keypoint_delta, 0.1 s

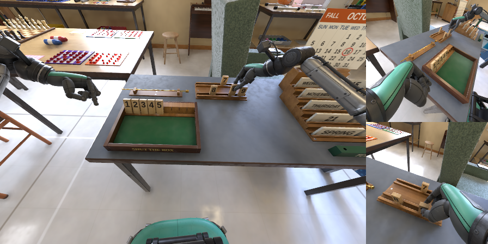R 248 320 477, -41 91 0, 2 1 100, 3, tips 15 32 124, 16 57 126, 6 43 74, -10 40 66, -21 39 59. L -308 302 329, 52 70 -49, -58 -13 -80, 0, tips 21 -44 81, 18 -48 125, 6 -43 74, -10 -40 66, -22 -39 60. Base. Head -5 33. Camera 386, 2 77 63, 100 -3 0

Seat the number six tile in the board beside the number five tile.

R499462499500500504500499495t501511497i502491496m500500497r500500497l500500498 L500500500t500500500i500500500m500500500r500500500l500500500 B500500500
